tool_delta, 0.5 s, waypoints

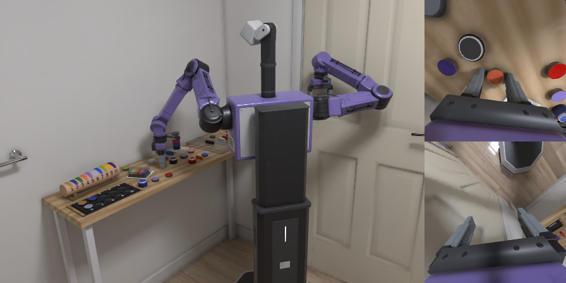R 530 477 1909, 0 100 0, -98 0 -19, 94. L -291 736 1802, 0 100 0, 6 0 -100, 48. Base. Camera 756, -2 33 94, 100 5 0

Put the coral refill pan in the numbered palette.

R500500500 L499500487500500500481 B500500500
